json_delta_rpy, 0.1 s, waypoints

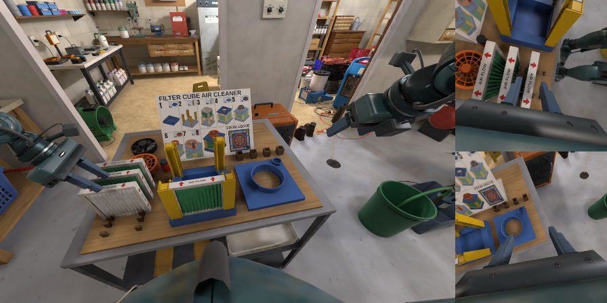R 421 -319 328, 55 -1 -84, -1 -100 1, 70. L 417 328 193, 5 -47 -88, -99 -12 1, 37. Base. Head -4 41. Camera 113 -6 549, 75 -5 -66, -7 -100 0

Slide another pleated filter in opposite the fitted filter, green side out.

{"right": {"position": {"x": 0.0, "y": 0.0, "z": -0.3}, "rotation": {"roll": -0.2, "pitch": 0.2, "yaw": -0.9}}, "left": {"position": {"x": -0.9, "y": 4.0, "z": -12.0}, "rotation": {"roll": 0.0, "pitch": -0.1, "yaw": -0.5}}, "head": {"pan": -0.2, "tilt": 0.0}}
